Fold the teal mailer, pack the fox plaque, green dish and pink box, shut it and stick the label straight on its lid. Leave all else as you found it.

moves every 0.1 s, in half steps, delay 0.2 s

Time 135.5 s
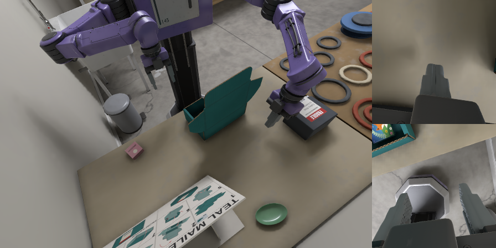C556 R460621381507598482408500461069e373575393 L556645336472595485453500589000e573584427

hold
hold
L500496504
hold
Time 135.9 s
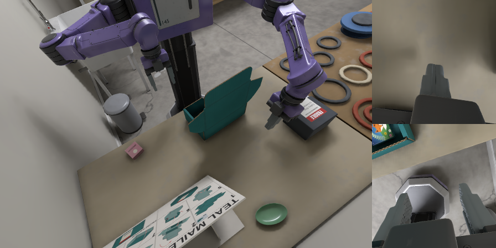C556 R460622379507598483408500461069e373575393 L557646335472595485454500589000e573584426

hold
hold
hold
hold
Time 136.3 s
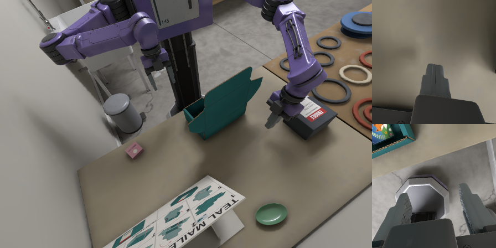C556 R461622379507598483408500461069e373575393 L557646335472595485453500589000e573584426

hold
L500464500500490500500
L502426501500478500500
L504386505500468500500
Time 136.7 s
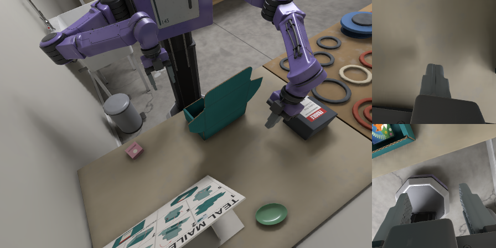C556 R460622379507598483408500461069e373575393 L557645335472595485452500588000e574583427

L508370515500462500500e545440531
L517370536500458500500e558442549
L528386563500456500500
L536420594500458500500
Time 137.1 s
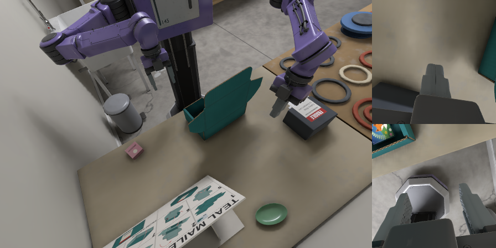C556 R460622379507598483408500461069e373575393 L558623337476595478434501575000e582573432

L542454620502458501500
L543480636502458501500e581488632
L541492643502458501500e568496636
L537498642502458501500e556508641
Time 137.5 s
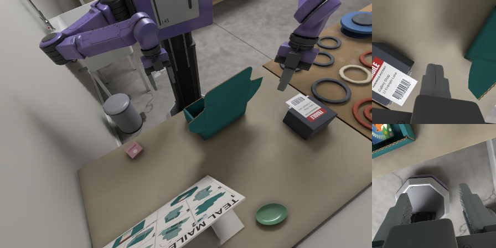C556 R461622379507598483408500461069e373575393 L565612356483595472416501555000e597566452

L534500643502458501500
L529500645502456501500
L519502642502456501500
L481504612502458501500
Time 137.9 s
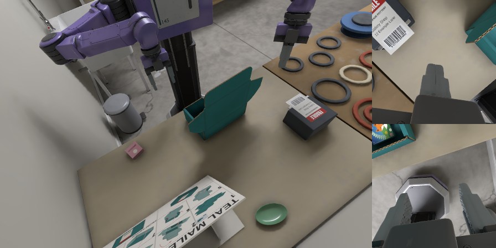C556 R461622379507598483408500461069e373575393 L571612381491594468405501531000e605568478

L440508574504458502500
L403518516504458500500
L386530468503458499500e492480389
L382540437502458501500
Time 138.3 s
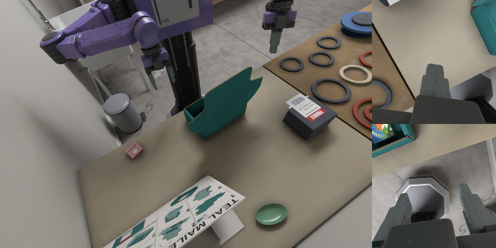C556 R461621380507598482408500461069e373575393 L564613397499594467400500504000e606569487

L386548425500456500500
L389552424500456500500
L391554423500456500500e427486345
L392556422497458501500e410498354
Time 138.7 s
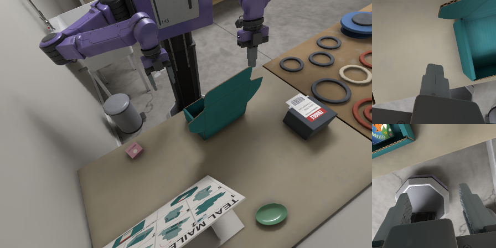C556 R461622379507598482408500461069e373575393 L543621384508595469403501478000e600564459

L395558421497458501500e404504371
L405556428497462501500e400508390
L419546439497468501500e411508416
L450530462499480502500e441508450
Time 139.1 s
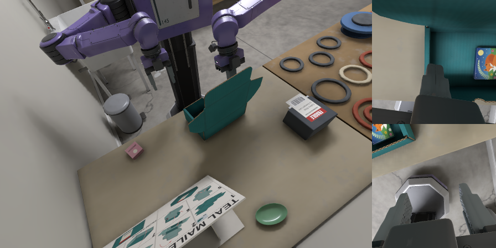C556 R460622379507598482408500461069e373575393 L525631371516595472412501453000e583563434

L478512481499490502500e475504480
L496502495e496506495
Le502500501
hold
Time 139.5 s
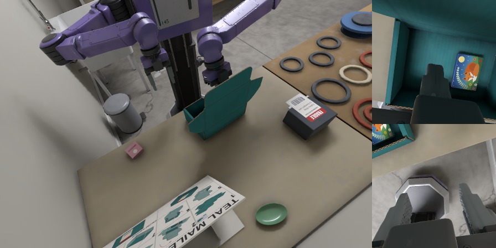C556 R460622379507598482408500461069e373575393 L518634366518595473416501445000e575564428

hold
L501456498
L503412499e505458512
L506378501e507446517
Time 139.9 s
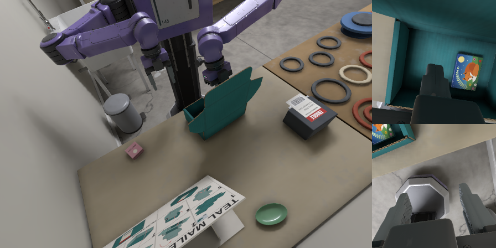C556 R460622379507598483408500461069e373575393 L518633366518595473416500445000e575563428

L511374506e508442523
L523376508e512442529
L536380510e519446537
L558394515e531456548
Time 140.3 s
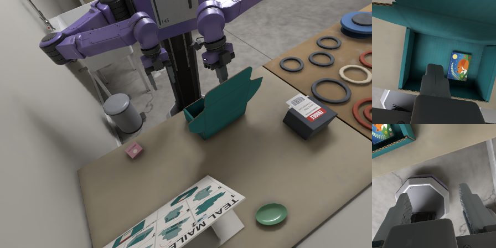C556 R460622379507598483408500461069e373575393 L520611366518595473416500446000e577553432

L577410521e544470558
L599432528e555488566
L610452532e561504572
L618470534e563516577
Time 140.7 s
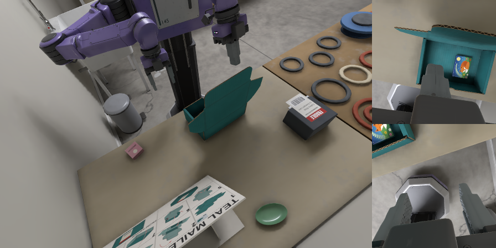C556 R460622379507598483408500461069e373575393 L533594370518595473416500446000e584547442

L621482533e559522580
L622492534e555530579
L615498535e548534576
L582502526
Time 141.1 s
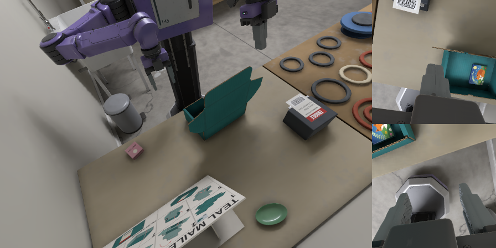C556 R461622379507598483408500461069e373575393 L554589376517595472416500446000e595551456

L541502513
hold
hold
hold
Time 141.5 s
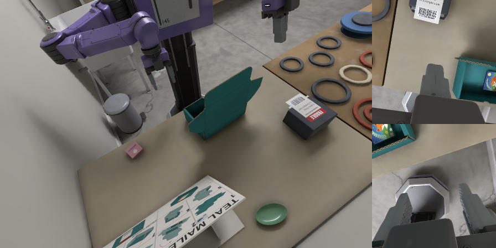C556 R461622380507598482408500461069e373575393 L564589379517595473416500446000e599554463

hold
B507500496
B519500488
B533499478
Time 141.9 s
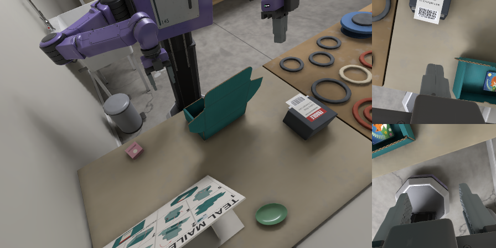C556 R461621379507598482408500461069e373575392 L564589379518595473416500446000e599554462

B544499469
L499506486 B554498464
R498502495 B560498460
B563497459
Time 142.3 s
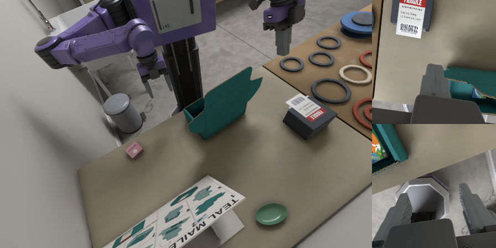C556 R457622363506598482405500469069e370575383 L560589354516595471412500452000e601554435

R497500501 B562497460
B558498463
B552498469
B543499474
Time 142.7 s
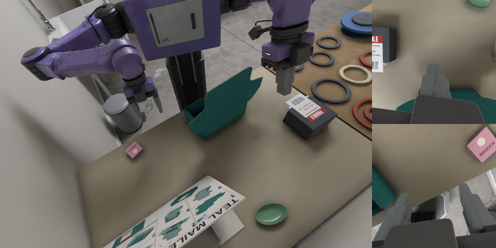C556 R447622339503598482402500481069e364575370 L549590318512595470407500463000e600554393

B531499481
B517499489
R502496508 L502496510
hold
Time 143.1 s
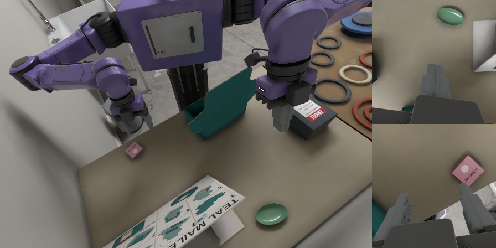C556 R442622326502598482401500487069e361575363 L542590298510595470405501469000e598554371

hold
hold
hold
hold
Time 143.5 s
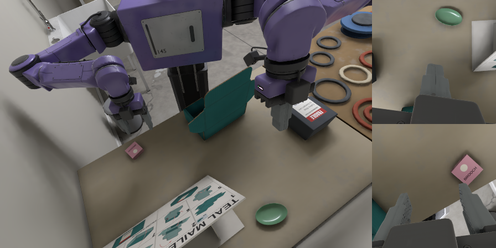C556 R442621328502598481401500487069e361575363 L542589300510595469405500469000e598554372

hold
hold
hold
hold
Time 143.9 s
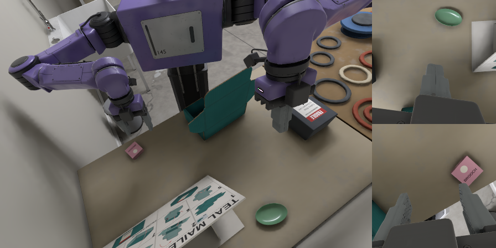C556 R442622327502598481401500487069e361575363 L542590300510595469405500469000e598554372

hold
L503524481503520499513 B500500500
L506548463504540497531
L510574444505560498500
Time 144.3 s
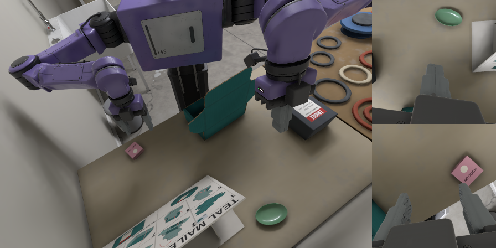C556 R442622327502598481401500487069e361575363 L542590299510595469404501472000e598554371

L511588433505572498520
L510598430506580497500e492560473
L507600431506582497518e487560470
L506600430506582497500e475556462
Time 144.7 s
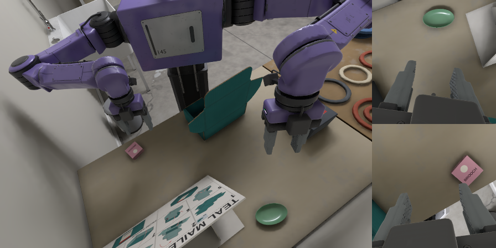C556 R442622327502598481401500487069e361575363 L544605288499596472401502513050e597563368

L504598429505582498510e466552457
L503598427505580498500e457550450
L502598428504580497500e444554447
L502600433504580497500
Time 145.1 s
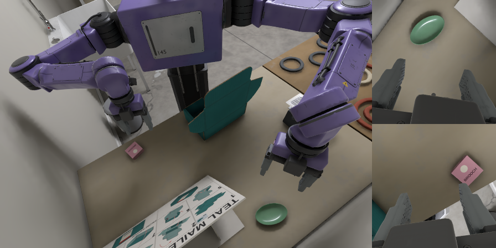C556 R442622327502598481401500487069e361575363 L545623276488597480419502559078e592573360

L501602444504580497500
L500600462504574497500
L500588479504562497500
L499558493501540498500
